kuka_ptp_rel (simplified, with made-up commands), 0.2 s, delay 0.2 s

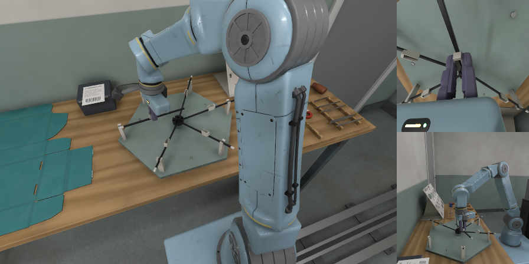R joints 9 18 31 105 -19 69 77, 480 152 853, -4 15 -99, 97 26 0, 9. Torso joints 282. Base. Camera 14 159 1268, 63 -22 -75, -33 -95 0

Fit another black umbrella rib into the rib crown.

PTP_REL {A1 -1.76, A2 0.81, A3 -0.81, A4 -0.19, A5 0.24, A6 -1.70, A7 4.75}
GRIP(0.0)
